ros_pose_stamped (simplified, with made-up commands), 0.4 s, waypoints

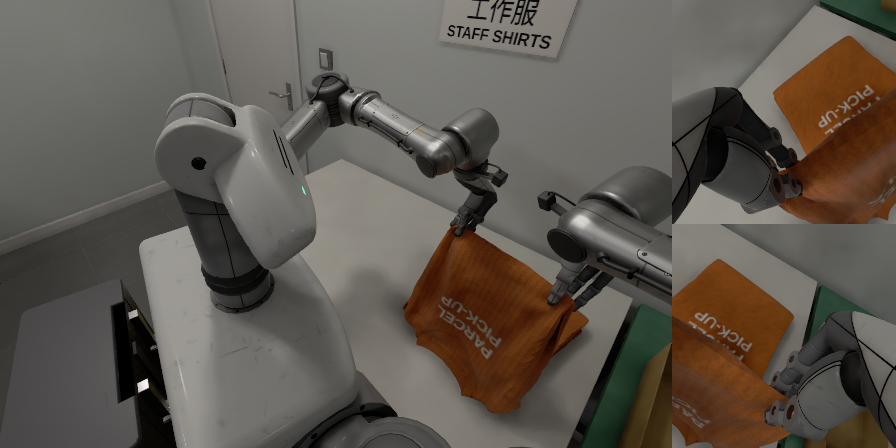R 554 -140 318, -31 0 -95, 95 0 -31, 3, tips 16 36 135, 25 54 136, 9 56 136, -11 52 131. L 554 78 317, -31 0 -95, -95 0 31, 0, tips 17 -39 135, 26 -54 136, 2 -54 135, -11 -50 131. Base. Camera 27 -257 792, 39 67 -63, 86 -52 -2
right_pose: {position: {x: 0.5543, y: -0.1401, z: 0.3183}, orientation: {x: -0.697, y: -0.700, z: 0.109, w: 0.113}}
right_gripper: {position: 0.0030}
right_thumb: {thumb_x: 0.0160, thumb_y: 0.0357, thumb_z: 0.1351}
right_index: {index_x: 0.0253, index_y: 0.0543, index_z: 0.1358}
right_middle: {middle_x: 0.0090, middle_y: 0.0556, middle_z: 0.1357}
right_ring: {ring_x: -0.0107, ring_y: 0.0515, ring_z: 0.1314}
left_pose: {position: {x: 0.5538, y: 0.0778, z: 0.3174}, orientation: {x: 0.697, y: -0.700, z: -0.111, w: 0.109}}
left_gripper: {position: 0.0000}
left_thumb: {thumb_x: 0.0165, thumb_y: -0.0387, thumb_z: 0.1349}
left_index: {index_x: 0.0260, index_y: -0.0541, index_z: 0.1357}
left_middle: {middle_x: 0.0019, middle_y: -0.0541, middle_z: 0.1354}
left_ring: {ring_x: -0.0114, ring_y: -0.0496, ring_z: 0.1309}
base: {forward: 0.0000, left: 0.0000, turn_left: 0.000}

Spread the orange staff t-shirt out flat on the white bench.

right_pose: {position: {x: 0.5536, y: -0.1401, z: 0.3188}, orientation: {x: -0.696, y: -0.700, z: 0.109, w: 0.113}}
right_gripper: {position: 0.0000}
right_thumb: {thumb_x: 0.0220, thumb_y: 0.0806, thumb_z: 0.1127}
right_index: {index_x: 0.0184, index_y: 0.0299, index_z: 0.1230}
right_middle: {middle_x: 0.0054, middle_y: 0.0418, middle_z: 0.1283}
right_ring: {ring_x: -0.0106, ring_y: 0.0459, ring_z: 0.1286}
left_pose: {position: {x: 0.5533, y: 0.0778, z: 0.3180}, orientation: {x: 0.697, y: -0.700, z: -0.111, w: 0.108}}
left_thumb: {thumb_x: 0.0225, thumb_y: -0.0817, thumb_z: 0.1129}
left_index: {index_x: 0.0183, index_y: -0.0301, index_z: 0.1237}
left_middle: {middle_x: 0.0055, middle_y: -0.0417, middle_z: 0.1286}
left_ring: {ring_x: -0.0113, ring_y: -0.0522, ring_z: 0.1317}
base: {forward: 0.0390, left: 0.0000, turn_left: 0.000}
